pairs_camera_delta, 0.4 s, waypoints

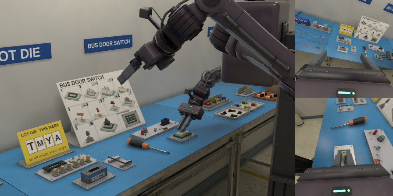R 155 136 1628, -50 78 -38, -76 -17 63, 14. L -28 -71 956, -55 48 68, 59 -36 73, 110. Base. Camera 1510, 0 -97 -26

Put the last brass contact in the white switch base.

R: position x=-11 y=-23 z=-6 rotation rx=+0.0 ry=+5.7 rz=+1.3 | L: position x=+0 y=+0 z=+0 rotation rx=+0.0 ry=+0.0 rz=+0.1 | base forward=+0 left=+0 turn_left=+0.0
